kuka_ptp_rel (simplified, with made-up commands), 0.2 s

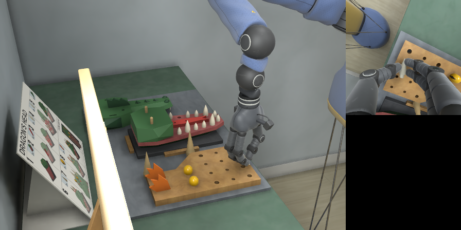R joints 111 12 -106 123 -69 11 171, 537 85 76, -1 0 -100, 87 49 -1, 8, tips 0 -16 176, 15 12 177, -15 17 178. Torso joints 635. Base. Camera 870 1090 809, -10 -87 -49, -99 13 -3

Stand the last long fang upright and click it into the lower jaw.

PTP_REL {A1 0.59, A2 0.07, A3 0.61, A4 0.00, A5 -0.31, A6 0.86, A7 0.09}
GRIP(0.0)
